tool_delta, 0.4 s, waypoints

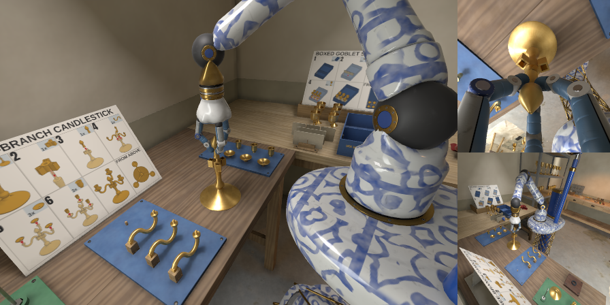R -48 295 539, 0 100 1, 98 0 -18, 7, tips 0 -15 145, 7 6 143, -8 5 143. Base. Camera 1274, -2 50 87, 100 5 0

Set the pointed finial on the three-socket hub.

R500501510500500500493t500512493i488491492m512492492 B500500500
